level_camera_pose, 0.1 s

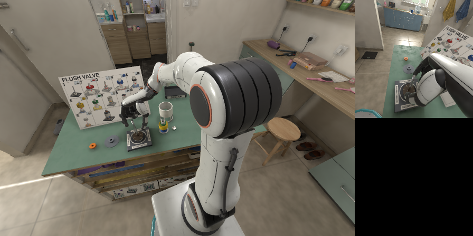R -213 527 422, -8 92 -37, -97 0 22, 44, tips 21 21 176, 21 111 178, 8 62 105, -14 58 93, -30 56 84. Camera 647, 0 75 67, 100 0 0
R447632355492592463403500522044t500500500i500500500m500500500r500500500l500500500

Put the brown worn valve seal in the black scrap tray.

R447643356491593464403500523044r500500499
